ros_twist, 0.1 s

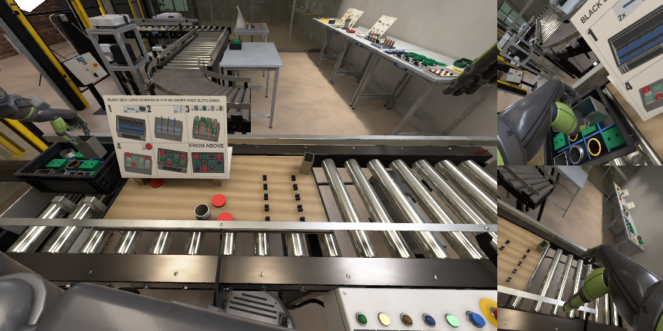R 404 -293 436, 0 0 -100, 100 0 0, 96, tips 15 -12 123, 21 106 124, 4 106 125, -13 107 122, -28 104 102. L 461 681 194, -2 0 -100, -99 -14 2, 20, tips 16 -23 124, 16 -72 125, 6 -45 63, -11 -43 56, -22 -42 51. Base. Head 10 47. Camera 101 16 557, 67 12 -73, 17 -98 0

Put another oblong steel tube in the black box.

right_twist: {linear: {x: 0.000, y: 0.000, z: 0.000}, angular: {x: 0.00, y: 0.00, z: 0.00}}
right_gripper: {position: 0.096}
right_thumb: {thumb_x: 0.000, thumb_y: 0.000, thumb_z: 0.000}
right_index: {index_x: 0.000, index_y: 0.000, index_z: 0.000}
right_middle: {middle_x: 0.000, middle_y: 0.000, middle_z: 0.000}
right_ring: {ring_x: 0.000, ring_y: 0.000, ring_z: 0.000}
right_little: {little_x: 0.000, little_y: 0.000, little_z: 0.000}
left_twist: {linear: {x: -0.003, y: 0.005, z: -0.015}, angular: {x: 0.00, y: -0.04, z: 0.00}}
left_gripper: {position: 0.005}
left_thumb: {thumb_x: 0.000, thumb_y: 0.000, thumb_z: 0.000}
left_index: {index_x: 0.000, index_y: 0.000, index_z: 0.000}
left_middle: {middle_x: 0.000, middle_y: 0.000, middle_z: 0.000}
left_ring: {ring_x: 0.000, ring_y: 0.000, ring_z: 0.000}
left_little: {little_x: 0.000, little_y: 0.000, little_z: 0.000}
cmd_vel: {linear: {x: 0.000, y: 0.000}, angular: {z: 0.00}}
head: {pan: 0.00, tilt: 0.00}
